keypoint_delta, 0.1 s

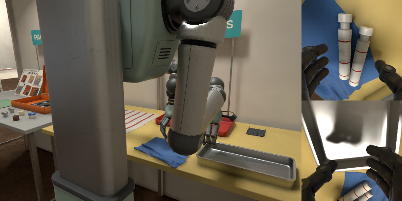R 257 398 870, 0 100 0, -57 0 -82, 47, tips 0 -33 145, 23 32 146, 0 32 146, -23 32 147. L 106 413 992, 0 100 1, 98 0 18, 78, tips 0 49 145, 23 -47 146, 0 -47 147, -23 -47 147. Base. Camera 1281, -1 24 97, 100 2 0

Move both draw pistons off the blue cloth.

R500500500502500503497500496t500500500i500500500m500500500r500500500 L503506499493500496502499499t500500500i500499499m500500500r500500500 B500500500
